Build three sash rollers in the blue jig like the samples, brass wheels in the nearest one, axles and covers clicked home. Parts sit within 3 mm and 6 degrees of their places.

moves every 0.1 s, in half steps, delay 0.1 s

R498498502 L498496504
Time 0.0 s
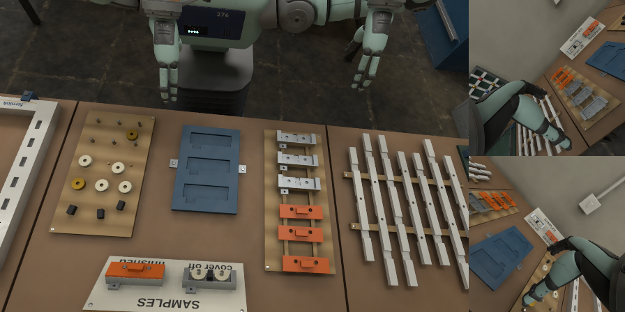C564 R476613345500600500500500400081t513490603i518589604m503590605e401575371 L569605354500600500500500600081t513510603i518411604m503410605e622597416

R498488504e498490506 L498488506
R498472506498500500500e499464520 L497472508498500500500e499472510
R497456508e500442530 L497456508e499450520
R497454508e500440528 L499454508e496436524
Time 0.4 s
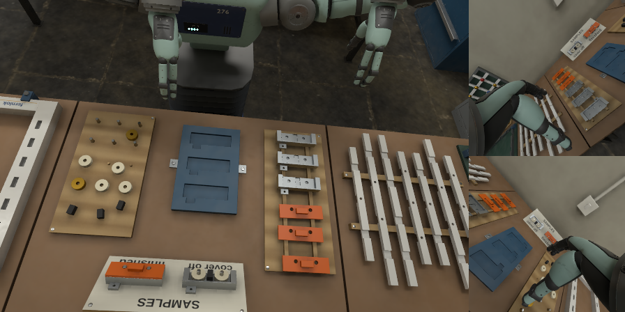C564 R476609345500600499500499400081t513490603i518589604m503590605e401571373 L569601354500600499501501600081t513510603i518411604m503410605e622595417

R498462502e501450520 L500462504e496438524
R498480496e501470510 L498480498e495454518
R498498494502500500500e502490502 L498496494502500500500
hold
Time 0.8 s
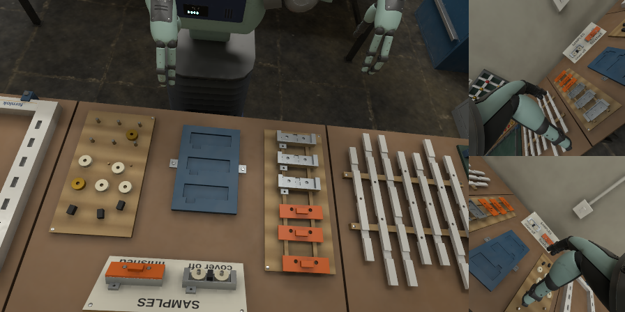C564 R476603346500600500500500400081t513490603i518589604m503590605e401560378 L569595355500600500500500600081t513510603i518411604m503410605e621582422

L498498498
hold
hold
B499500497
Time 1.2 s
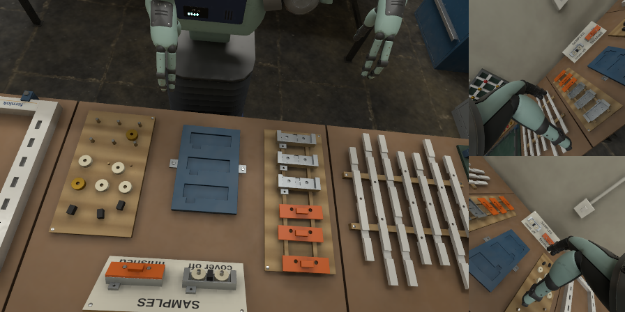C564 R476604345500600500500500400081t513490603i518589604m503590605e402560378 L569596354500600500500500600081t513510603i518411604m503410605e621582422

B495500489
B492500481
B493499482
hold
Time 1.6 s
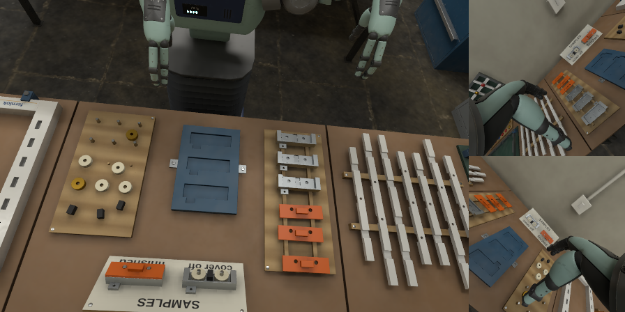C564 R472603348500600500496500400081t513490603i518589604m503590605e399560383 L565595353500600500504500600081t513510603i518411604m503410605e620582419

hold
hold
hold
hold
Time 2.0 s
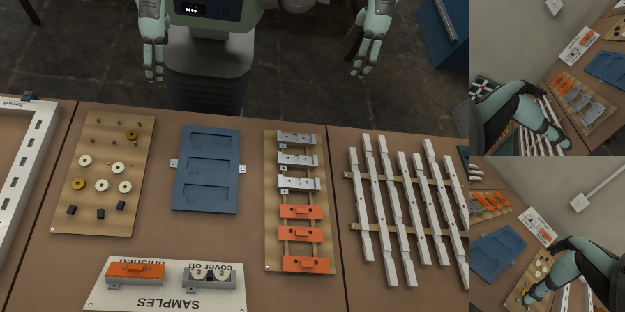C564 R471604348500600500495500400081t513490603i518589604m503590605e398560385 L564596353500600500505500600081t513510603i518411604m503410605e619582418

hold
hold
hold
R498498500
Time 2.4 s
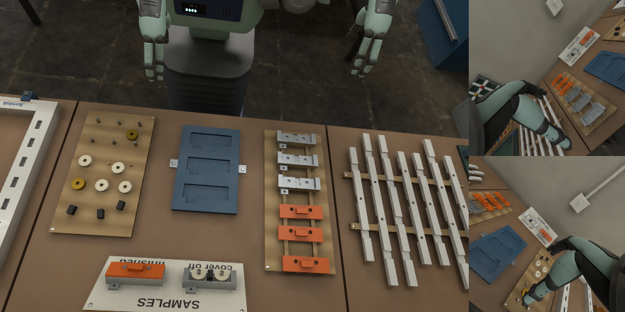C564 R471603349500600500495500400081t513490603i518589604m503590605e398560385 L564595353500600500505500600081t513510603i518411604m503410605e619582418

hold
hold
hold
Ri501500500m501500500
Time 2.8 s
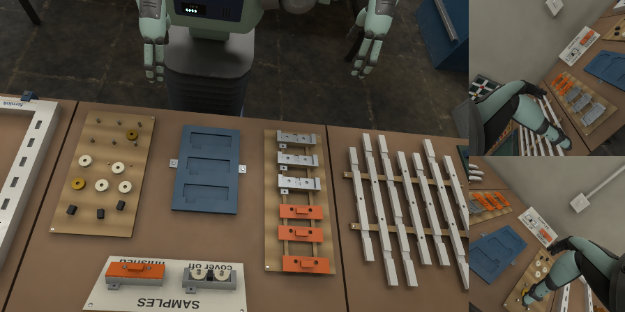C564 R471603348500600500495500400081t513490603i518589604m503590605e398560385 L564595353500600500505500600081t513510603i518411604m503410605e619582418

Ri502500500
Rm502500500
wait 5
R500500504502500498500
R506506508508500494500
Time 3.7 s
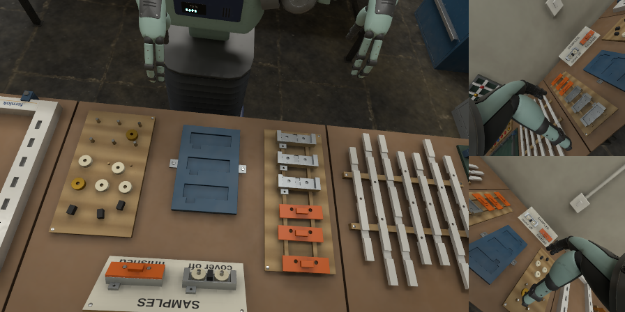C564 R471603348500600500495500400081t513490603i520589604m505590605e398560385 L564595353500600500505500600081t513510603i518411604m503410605e619582418

R512512510514500488500e498510492
R516516512520500484500e496512492
R522518519527500479500e496518488
R529520525533500473500e494524484
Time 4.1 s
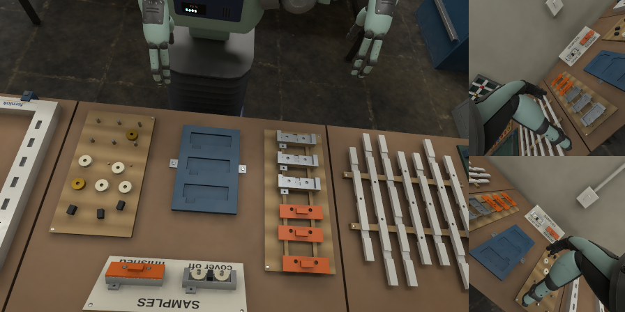C564 R474606350507599510495511401081t513490603i520589604m505590605e398562384 L564595353500600500505500600081t513510603i518411604m503410605e619582418

R535518527539502467500e492528482
R543512529545506459500e494532480
R549502531553510453500e490536480
R553490527559514447500e490540480
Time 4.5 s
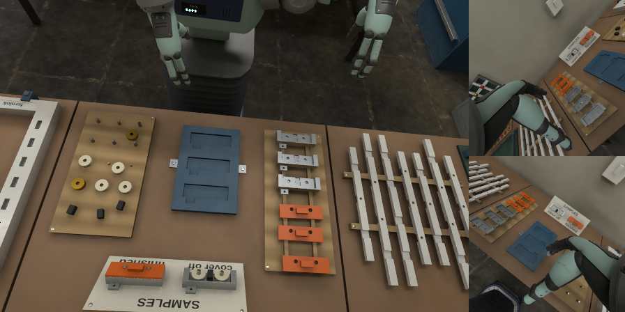C564 R483610357531587537500539408081t513490603i520589604m505590605e397567380 L564595353500600500505500600081t513510603i518411604m503410605e619582418

R556474519563520441500e488546480
R556458507569528438500e487554478
R550442487576534434500e486556480
R539428463582542432500e484558484
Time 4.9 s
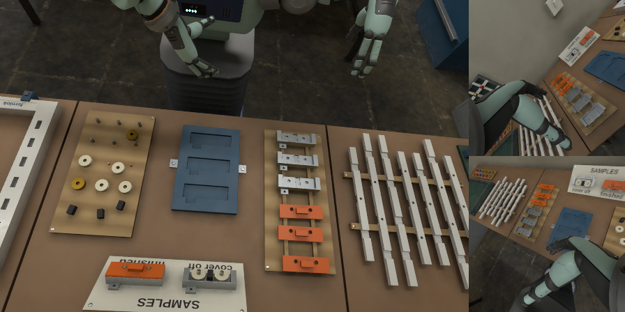C564 R497604361567542562512575435081t513490603i520589604m505590605e394576376 L564595353500600500505500600081t513510603i518411604m503410605e619582418

R524422431588550432500e484564484
R502424398594556432500e482568488
R477440365600562432500e480572492
R448466339604566434500e484570494
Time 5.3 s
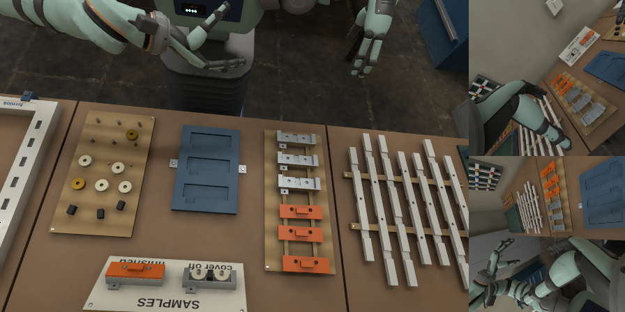C564 R503586346588467534541590482081t513490603i520589604m505590605e391589373 L564595353500600500505500600081t513510603i518411604m503410605e619582418

R420502322609568439500e480574500
R394544317615570443500e482572504
R378586327617570447500e484568506
R372614345613570453500
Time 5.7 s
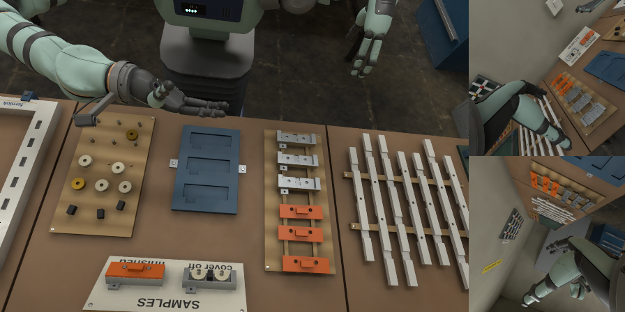C564 R487585305560437450578561516081t513490603i520589604m505590605e387603372 L564595353500600500505500600081t513510603i518411604m503410605e619582418

R379626369609570461500e504544496
R394624396603568468500e516526488
R412620430601560478500e526512483
R429610464596552482500e531504479
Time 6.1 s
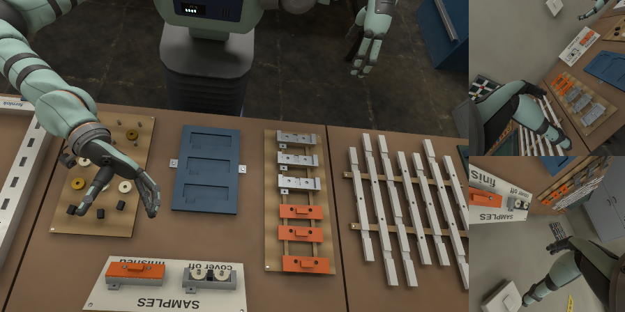C564 R459613274506493400597522504081t513490603i520589604m506590605e387612372 L564595353500600500505500600081t513510603i518411604m503410605e619583418

R444596495592544482500e533496477
R456578515588538482500e533494479
R467554529582530480500e532492481
R481534540575522478500e530492483
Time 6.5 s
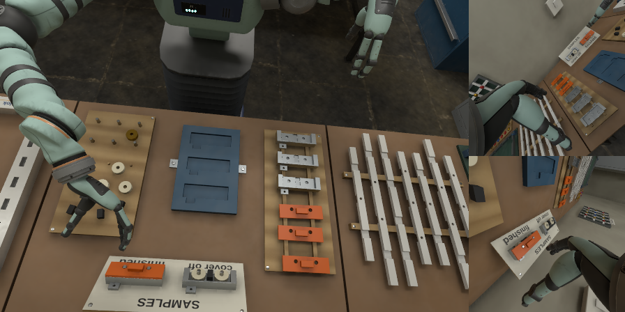C564 R445637271478559422598514482081t513490603i520589604m506590605e393612368 L564595353500600500505500600081t513510603i518411604m503410605e619582418

R491518546567516478500e528492485
R499506548560510479500
R503496546552504479500
R507490544542500481500
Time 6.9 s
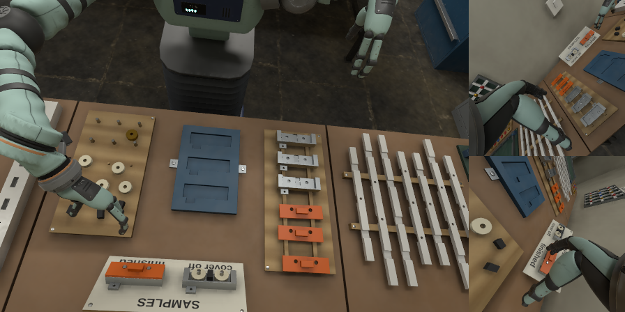C564 R443644281483592465597508476081t513490603i520589604m506590605e398610366 L564595353500600500505500600081t513510603i518411604m503410605e619582418

R507486538534498485500
R505486532528498487500
R505486526522498489500
R504488520516498492500
